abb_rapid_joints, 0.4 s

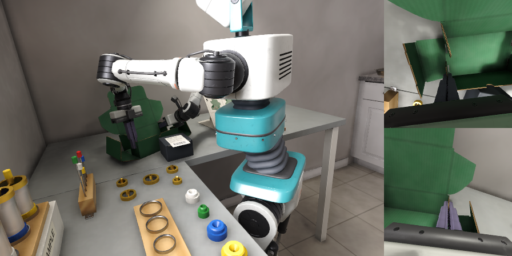R joints 93 17 -132 109 -162 87 -47, 574 -138 67, 88 -20 -43, -22 -98 -1, 3. L joints 97 13 -115 63 -68 80 -147, 528 111 60, -16 3 -99, -20 -98 0, 2. Torso joints 396. Base. Camera -226 771 441, 53 -79 -32, -84 -53 -9
T_ROB_R: MoveAbsJ [93.1,16.7,-132.3,109.0,-161.7,86.6,-46.6], vmax, fine, tool0;
T_ROB_R: g_MoveTo 2.9;
T_ROB_L: MoveAbsJ [96.6,13.2,-114.9,62.7,-67.6,80.4,-147.3], vmax, fine, tool0;
T_ROB_L: g_MoveTo 1.8;
Set_torso [396.3];
Set_base [0.0,0.0,0.0];

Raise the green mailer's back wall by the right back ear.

T_ROB_R: MoveAbsJ [91.9,16.4,-132.7,109.8,-161.4,85.4,-46.5], vmax, fine, tool0;
T_ROB_R: g_MoveTo 3.5;
T_ROB_L: MoveAbsJ [96.1,13.2,-115.0,62.6,-67.9,79.3,-147.0], vmax, fine, tool0;
T_ROB_L: g_MoveTo 0.0;
Set_torso [395.2];
Set_base [0.1,0.1,0.0];
